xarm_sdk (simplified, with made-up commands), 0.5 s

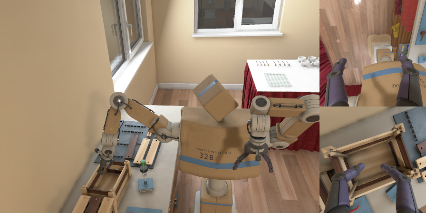R 66 -648 177, -22 -32 -92, -89 45 6, 38, tips 0 -28 146, 0 27 147. L 250 132 439, 0 0 -100, 0 -100 0, 126, tips 0 75 146, 0 -74 147. Base. Camera 1154 -67 1271, -85 -18 -50, -17 98 -6
right.set_servo_cartesian([65.7, -647.8, 177.1, 176.6, -22.4, -115.2])
right.set_gripper_position(259)
right.move_thumb(0.0, -27.9, 146.0)
right.move_index(0.0, 27.2, 146.6)
left.set_servo_cartesian([250.2, 131.8, 438.8, -179.9, 0.2, 0.0])
left.set_gripper_position(850)
left.move_thumb(0.0, 74.6, 146.0)
left.move_index(0.0, -74.0, 146.6)
base.move(0.0, 0.0, 0.0)

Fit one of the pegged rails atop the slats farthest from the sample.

right.set_servo_cartesian([-81.9, -634.4, 164.9, 174.8, -24.1, -142.4])
right.set_gripper_position(261)
right.move_thumb(0.0, -28.5, 145.8)
right.move_index(0.0, 27.8, 146.5)
left.set_servo_cartesian([250.3, 131.9, 438.6, -180.0, 0.2, 0.0])
base.move(0.2, 0.0, 0.0)
